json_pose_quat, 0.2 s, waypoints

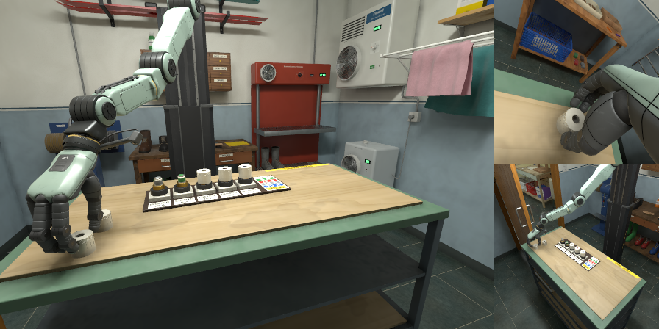R 746 -305 49, 0 0 -100, 91 -42 0, 48, tips 20 23 149, 31 90 150, 8 90 150, -13 49 79. Base. Camera 1236 -121 300, -91 31 -27, 32 95 -2
{"arm": {"position": [0.746, -0.305, 0.049], "rotation": [0.001, -0.843, -0.538, -0.002], "gripper": 0.048, "thumb": [0.020, 0.023, 0.149], "index": [0.031, 0.090, 0.150], "middle": [0.008, 0.090, 0.150], "ring": [-0.013, 0.049, 0.079]}, "base": [0.000, 0.000, 0.000]}

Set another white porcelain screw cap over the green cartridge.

{"arm": {"position": [0.747, -0.305, 0.050], "gripper": 0.049, "thumb": [0.020, 0.022, 0.149], "ring": [-0.013, 0.048, 0.079]}}
